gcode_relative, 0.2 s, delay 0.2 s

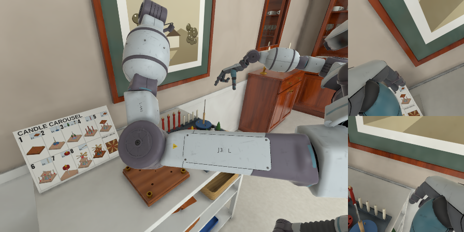R 677 -471 288, 2 40 -92, 100 -8 -1, 85, tips 21 -14 152, 22 129 153, 9 54 93. L 819 150 475, 0 0 -100, -100 0 0, 119, tips 22 14 152, 30 -130 154, 6 -130 154. Camera 224 640 664, 56 -68 -47, -77 -63 -2

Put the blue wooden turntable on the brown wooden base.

T1 G91 G1 X7.8 Y16.4 Z0.9 A-0.4 B-0.1 C1.7 S85.7
T2 G91 G1 X0.0 Y0.2 Z0.0
